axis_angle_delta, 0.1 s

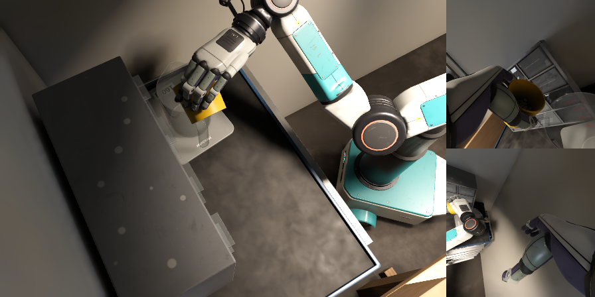R 443 84 1525, 0 0 -100, 100 0 0, 93, tips 15 -10 122, 21 103 119, 4 105 123, -13 105 119, -28 101 98. L 636 396 1196, 27 51 -81, -35 -74 -58, 71, tips 16 -1 123, 21 -88 123, 4 -85 123, -13 -83 120, -28 -81 106. Camera 480 755 1819, 11 -39 -92, -96 -27 -1

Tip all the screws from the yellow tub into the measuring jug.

right position: 0.0 0.0 0.0
left position: 0.6 -0.6 -0.3; rotation: 0.69 0.72 -0.06 8.8; gripper: 5.6; thumb: -0.1 -2.7 -0.3; index: 0.0 1.4 0.1; middle: 0.0 1.1 -0.1; ring: 0.1 0.4 -0.1
